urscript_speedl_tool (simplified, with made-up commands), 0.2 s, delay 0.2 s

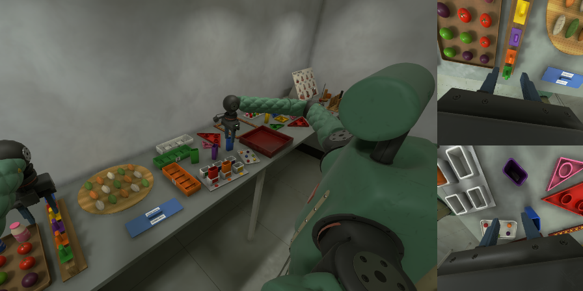R 73 590 1005, 0 100 0, -54 1 84, 46. L -515 512 408, 0 100 0, 74 0 67, 46. Base. Camera 1515, 1 54 84, 100 -2 0

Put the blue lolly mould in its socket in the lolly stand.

right: speedl(in_tool([-0.058, 0.073, 0.016, 0.00, 0.00, 0.00]), a=5)
right: rq_move(148)
left: speedl(in_tool([0.002, 0.001, 0.000, 0.00, 0.00, 0.00]), a=5)
left: rq_move(148)
set_base([0.000, 0.000, 0.00])
